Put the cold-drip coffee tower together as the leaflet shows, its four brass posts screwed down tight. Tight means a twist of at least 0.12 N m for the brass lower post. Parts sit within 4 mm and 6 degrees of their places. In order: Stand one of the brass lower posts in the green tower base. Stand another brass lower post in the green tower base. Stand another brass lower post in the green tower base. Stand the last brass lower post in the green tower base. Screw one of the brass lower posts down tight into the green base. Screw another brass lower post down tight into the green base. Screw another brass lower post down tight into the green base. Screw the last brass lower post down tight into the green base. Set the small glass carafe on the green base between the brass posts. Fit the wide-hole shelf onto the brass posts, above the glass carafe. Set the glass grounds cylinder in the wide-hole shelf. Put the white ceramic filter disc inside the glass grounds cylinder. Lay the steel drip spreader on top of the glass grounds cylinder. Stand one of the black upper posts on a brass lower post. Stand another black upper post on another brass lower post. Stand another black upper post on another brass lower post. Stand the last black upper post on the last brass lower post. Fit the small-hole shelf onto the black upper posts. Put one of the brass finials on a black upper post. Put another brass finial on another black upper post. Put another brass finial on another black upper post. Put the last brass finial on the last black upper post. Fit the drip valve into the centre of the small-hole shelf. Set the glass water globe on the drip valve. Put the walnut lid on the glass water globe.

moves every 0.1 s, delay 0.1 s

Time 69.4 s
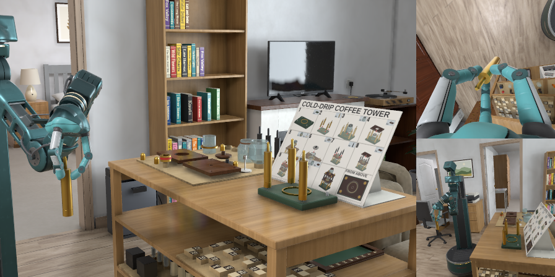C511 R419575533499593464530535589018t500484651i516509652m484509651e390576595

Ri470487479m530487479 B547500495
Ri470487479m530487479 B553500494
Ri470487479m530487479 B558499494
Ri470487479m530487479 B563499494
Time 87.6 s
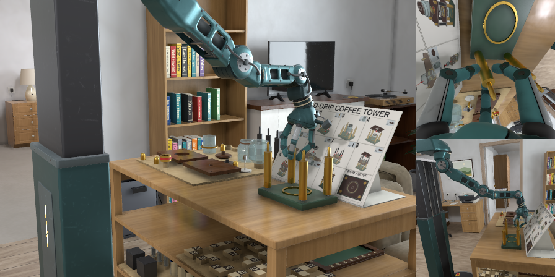C511 R564587642473596494406472480023t500481653i518510653m483510653e515514598

Rt500508495i489494493m513493492
Rt500512494i486492492m516491491
Rt500511495
Rm514492492
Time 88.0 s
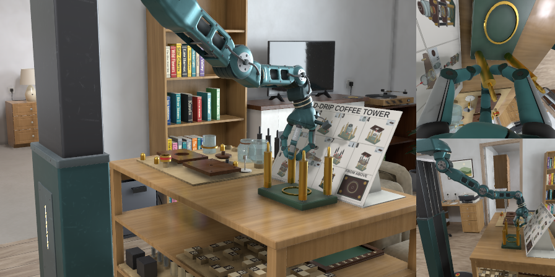C511 R564587642473596494406473480020t500482651i515509651m485509651e515514598

Ri488493494
hold
R500500500500506501500
R500501499500518501500
R500502499500534500500t500508496i490494495m511493494
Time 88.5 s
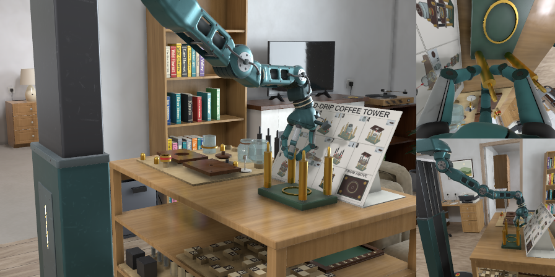C511 R564587642472596498404472491020t500482651i515509651m485509651e515513599

R500502498500548500500t500506498i493496497m509494496
R499502498499557500500t500507497i492495496m510493495
R499502498499561501500t500508497i490494495m511493494
R498502499499562500500t500510496i489493494m513491493
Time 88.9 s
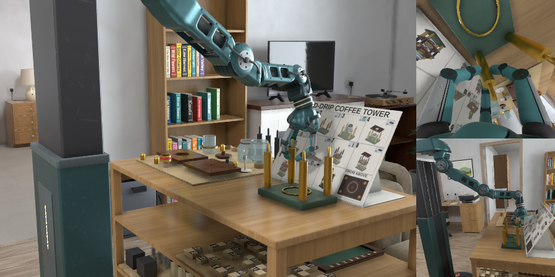C511 R564587642478596517424472559020t500482651i516509651m485509652e516512599

R498502499500562500500t500510495i488493493m514491492
R498502499500562500500m513491492
R498502500500562501500m513491493
R498502501499562501500
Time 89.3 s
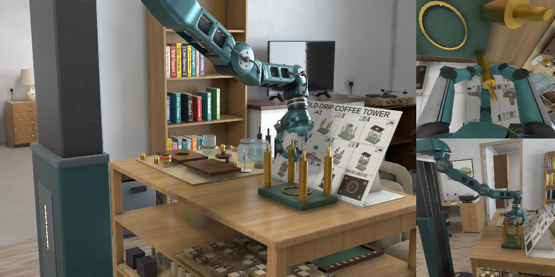C511 R564587642500596528497472596019t500482651i515509651m485509651e516511599

R498501501500562501500
R498501501500561501500
R499502502501561501500m513491493
R499502502501562501500t500510496m513491493
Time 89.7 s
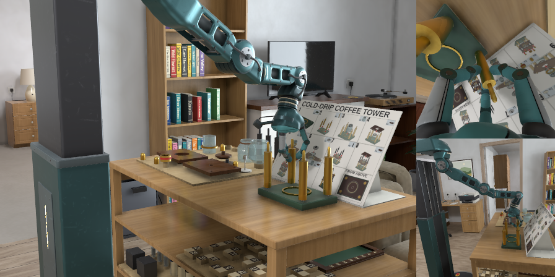C511 R564587642519596520564472571019t500482651i515509650m485509651e517510600

R500501502501562501500m513491493
R500502502501562501500m513491493
R501502503501562500500i489493494m513491492
R501502502501562500500i489493494m513490492
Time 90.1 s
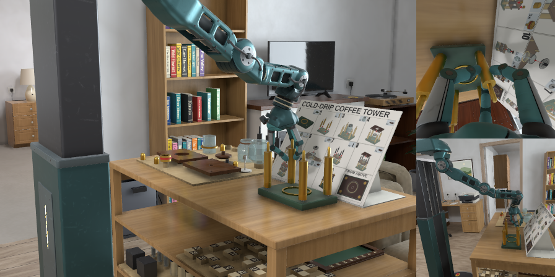C511 R564587642528596495595472485019t500482651i515509650m485509651e517510600

R502502502501562500500i489493494m513490492
R502502502501562500500i489493494m513490492
R502502501501561500500i489493494m513490492
R503502501501561499500i489493494m513490492
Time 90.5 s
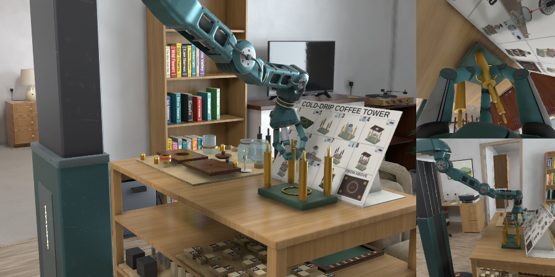C511 R564587642516596477558472423019t500482651i515509650m485509651e517510599

R503502500500562499500i489493494m513490492
R502502500500555499500i489493494m513490492
R502502500500543499500i489492494m513490492
R501501500500527499500t500505498i494496498m507495497
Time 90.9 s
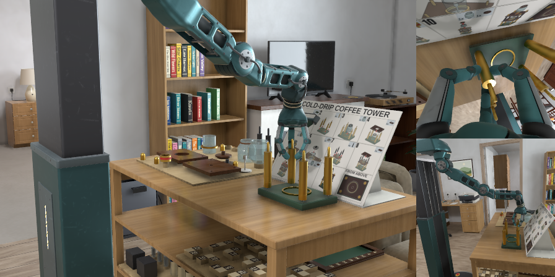C511 R564588642493596473478472407019t500482651i515509650m485509651e516512599

R501501500500512499500t500499500i499500500m501500500
R500502500500497500500i501500500m499500500
R499502500500482500500t500498500i501501500m499501500
R499501500500466500500t500498500i502501499m499501499
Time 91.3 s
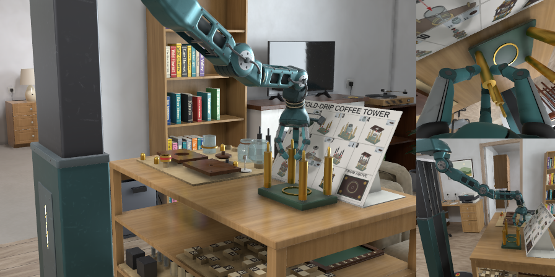C511 R564588642492596474473472408022t500480651i517510651m483510652e516512598

R498501500500451500500t500497500i502501500m498501500
R498499500500442500500m498501500
R498499499500439500500
R498499499500439501500t500499500i502501500m497502500
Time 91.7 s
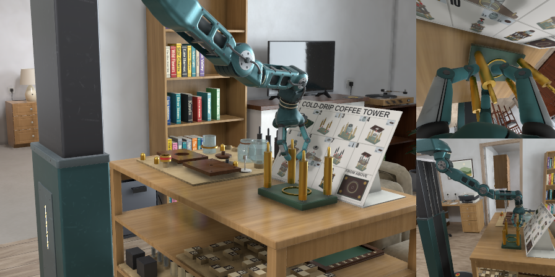C511 R564588642512596474539472412027t500477651i518511651m481511652e516512599

R498500499500439501500t500498501i503502501
R499499498500438501500
R500499498500438501500t500498501m498501501
R500499498500439501500i502501501
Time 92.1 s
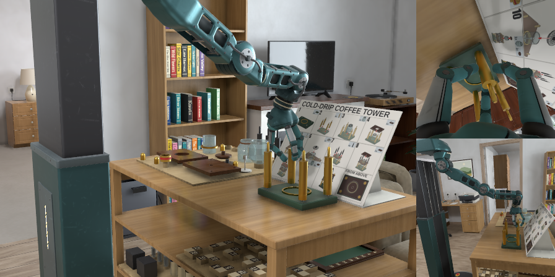C511 R564588642527596495595472485033t500475652i521512652m479512652e517510599

R500499498500439500500
R500499498500439500500
R500499498500439500500
R501499499500439500500
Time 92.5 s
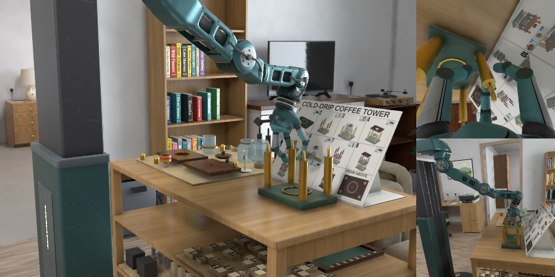C511 R564587642523596516579472554035t500475652i522513652m478513653e517510599

R501500499499438500500
R501500500499438500500
R501500501500439500500
R502500501500439500500
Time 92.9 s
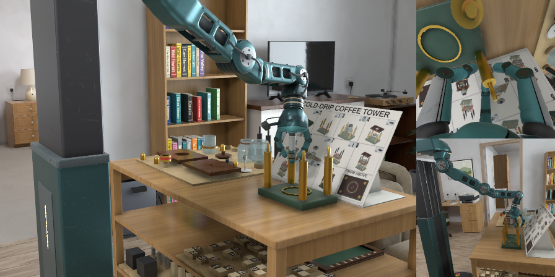C511 R564587642502596528509472596035t500475652i522513652m478513653e517510600

R502499501500438500500
R501499501500438500500
R501500501500439499500
R501500502500439499500
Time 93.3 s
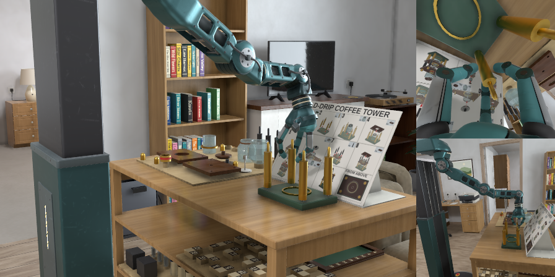C511 R564587642479596519432472567035t500475652i522513652m478513653e517511600

R501499502500439500500
R500500502500446500500t500505500i495497500m505497500
R500500501501457499500t500511500i490494500m510494500
R500500500501472499500t500507500i494497500m506497500
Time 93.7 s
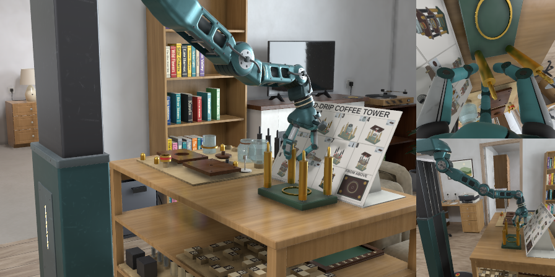C511 R564587642472596497404472491027t500479652i519511653m481511653e515513599

Rt500504498i494497497m506496497
R500500500500497500500t500507496i490494494m510494494
Rt500511493i485491490m515491490
Rt500511495i486492492m514492492
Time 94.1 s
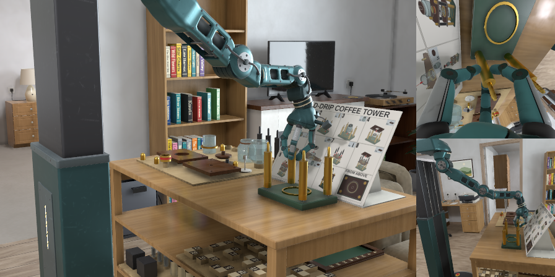C511 R564587642473596494406473480019t500482651i516509652m485509651e515513598

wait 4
R500498500
hold
hold
R500498499500512501500
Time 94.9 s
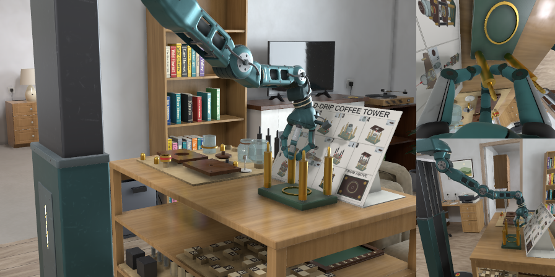C511 R564587642473596494406473480019t500482651i516509652m485509651e515514598

R500498498500527501500
R500498498500543500500
R499498498500554500500
R499498498500560500500
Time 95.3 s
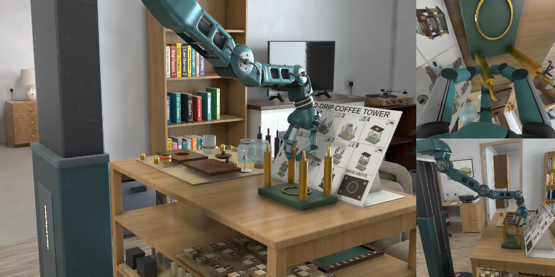C511 R564587642472596504405472513019t500482651i516509652m485509652e515513598

R498498498500561500500
R498498498499561500500
R498498499499562501500
R498498500500562501500
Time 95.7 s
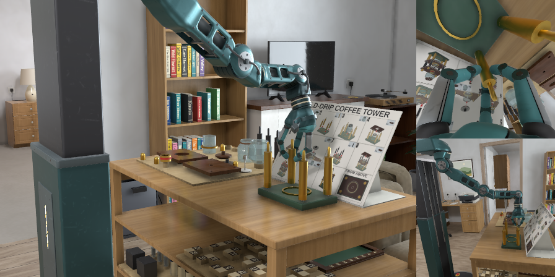C511 R564587642485596523448472581019t500482651i516509651m485509652e515513599

R498498500500561500500
R498498501500561500500
R498498501500561500500
R498498501501562500500
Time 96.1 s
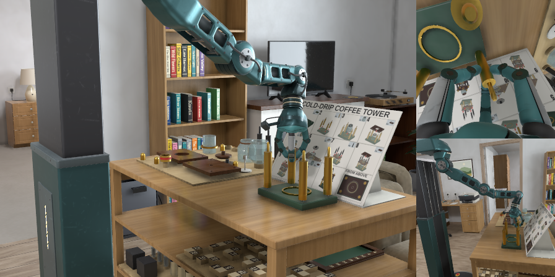C511 R564587642511596525539473588019t500482651i516509651m485509652e516511600

R499498502501561500500
R500498502501561500500
R500498502501562500500
R501498502501562500500
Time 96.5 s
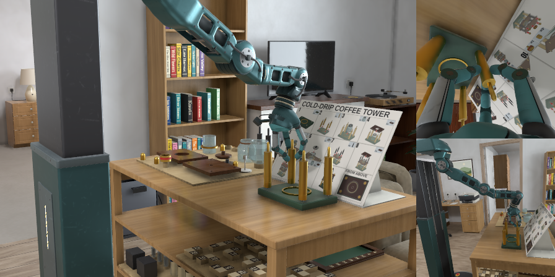C511 R563587642527596507592472527019t500482651i516509651m485509652e517511600

R501498502501562500500
R502498502501562500500
R502498502501562499500
R502498501500561499500
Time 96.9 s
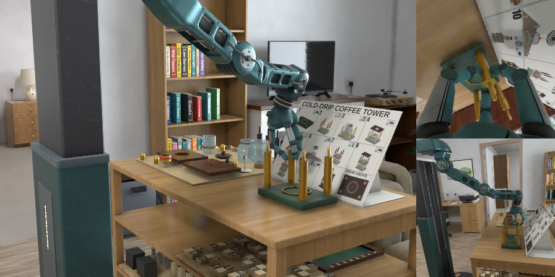C511 R563587642522596484579473446019t500482651i516509651m485509652e517511599

R503498501500561499500
R503498500500562499500t500511495i487491493m512492493
R503498500500560499500i487491493m512492493
R502498500501549499500i487491493m512491493
